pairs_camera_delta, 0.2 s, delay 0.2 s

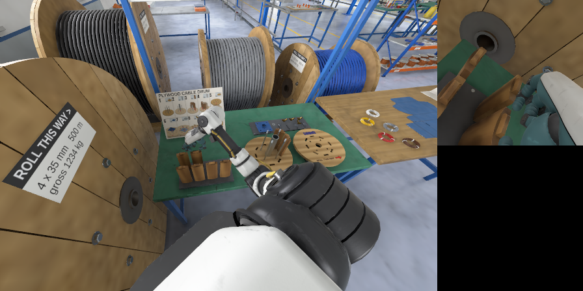R -116 24 734, 1 62 78, -99 13 -9, 21, tips 16 22 107, 17 72 108, 6 44 74, -10 40 66, -21 39 60. Base. Head -41 51. Camera 1546, 0 -63 -78

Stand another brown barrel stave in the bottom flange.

position x=+0 y=+9 z=+11 rotation rx=-0.6 ry=-0.4 rz=+0.3 grip=+1 thumb thumb_x=+0 thumb_y=+0 thumb_z=+0 index index_x=+1 index_y=+0 index_z=+0 middle middle_x=+0 middle_y=+0 middle_z=+0 ring ring_x=+0 ring_y=+0 ring_z=-1 little little_x=-1 little_y=+0 little_z=+0 | base forward=+0 left=+0 turn_left=+0.0
